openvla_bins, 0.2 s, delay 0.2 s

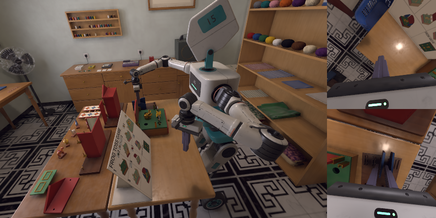R -221 -68 1376, 4 85 53, -20 -51 83, 22. L 108 189 753, 5 85 53, -85 -25 47, 0. Base. Camera 759, -5 -85 -53

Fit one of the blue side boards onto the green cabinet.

128 137 133 128 128 127 1 128 128 128 128 128 128 0 128 128 128
